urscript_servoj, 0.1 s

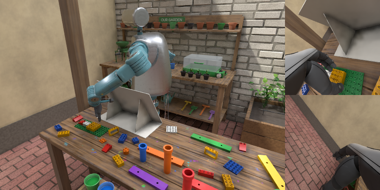R joints -49 19 92 120 86 -84 -29, 98 -581 215, 0 0 -100, 97 -25 0, 96, tips 15 -12 123, 21 106 124, 4 106 125. L joints 73 101 -100 110 129 -43 -87, 301 422 103, 0 -1 -100, -40 92 -1, 44, tips 15 -17 124, 24 -76 125, 6 -76 125. Torso joints 290. Base. Camera -31 1360 654, 7 -92 -40, -100 -6 -2
servoj([-0.8563, 0.3269, 1.6039, 2.1016, 1.5050, -1.4584, -0.5033]) # right
rq_move(0) # right
set_thumb([0.015, -0.012, 0.123]) # right
set_index([0.021, 0.106, 0.124]) # right
set_middle([0.004, 0.106, 0.125]) # right
servoj([1.2786, 1.7546, -1.7478, 1.9158, 2.2495, -0.7513, -1.5182]) # left
rq_move(139) # left
set_thumb([0.015, -0.017, 0.124]) # left
set_index([0.024, -0.076, 0.125]) # left
set_middle([0.006, -0.076, 0.125]) # left
set_torso([0.290])
set_base([0.000, 0.000, 0.0000])

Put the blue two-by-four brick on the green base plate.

servoj([1.2635, 1.8787, -1.8070, 1.9845, 2.2859, -0.6377, -1.5023]) # left
rq_move(138) # left
set_base([0.000, 0.000, 0.0001])
